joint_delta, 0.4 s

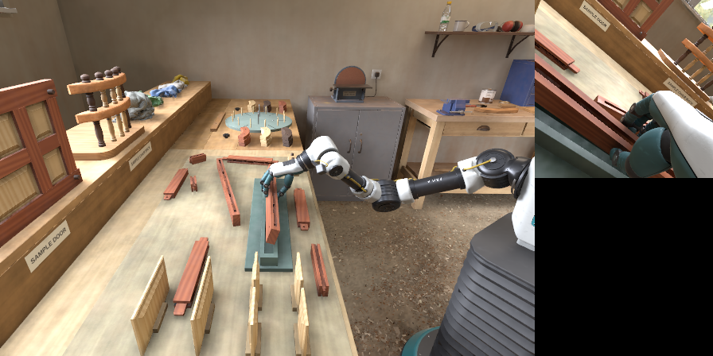R joints 50 46 87 19 -78 22, 604 -581 106, 27 -18 -95, 81 -48 32, 19, tips 15 31 124, 21 65 125, 4 65 125, -13 65 122, -27 65 109. Torso joints 211. Base. Camera 1090 145 598, -48 -76 -44, -84 54 1

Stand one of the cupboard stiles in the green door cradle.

R530477469476472487485t500518494i500489497m499496499r500498499l500500500 B500500500
